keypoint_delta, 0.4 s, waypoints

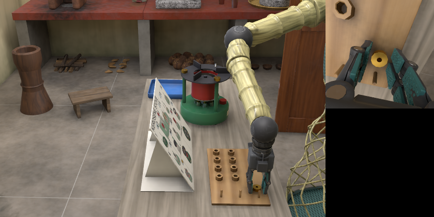R 318 912 1134, -1 100 0, 100 1 -8, 38. Camera 943, -1 47 88, 100 2 0

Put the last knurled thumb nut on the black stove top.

R499500500540500497464499503
